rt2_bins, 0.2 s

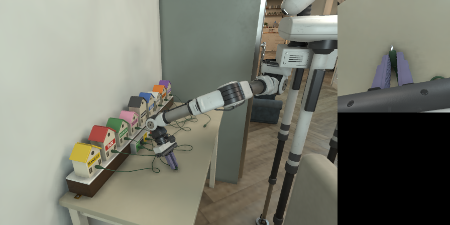R 645 363 18, -47 15 -87, 30 95 0, 13. Base. Camera 381 1132 642, 32 -86 -40, -94 -33 -3

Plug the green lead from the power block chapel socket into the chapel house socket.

0 128 128 128 128 128 128 255 128 128 128
